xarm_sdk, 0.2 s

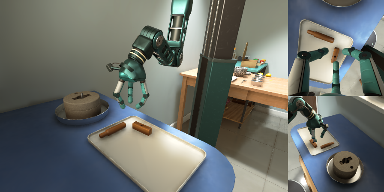R 273 340 108, 5 -1 -100, -74 -68 -3, 43, tips 0 -32 152, 25 14 152, -24 14 152. Base. Camera 189 869 347, 6 -93 -36, -100 -8 3
arm.set_servo_cartesian([273.0, 340.0, 107.9, -178.6, -2.3, -47.4])
arm.set_gripper_position(246)
arm.move_thumb(0.0, -32.4, 152.3)
arm.move_index(24.7, 14.2, 151.7)
arm.move_middle(-24.4, 14.1, 151.9)
base.move(0.0, 0.0, 0.0)

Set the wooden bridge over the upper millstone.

arm.set_servo_cartesian([242.2, 348.9, 87.1, -179.5, -0.7, -38.2])
arm.set_gripper_position(257)
arm.move_thumb(0.0, -30.8, 152.2)
arm.move_index(26.7, 15.5, 152.1)
arm.move_middle(-26.3, 15.6, 152.4)
base.move(0.2, 0.0, 0.0)
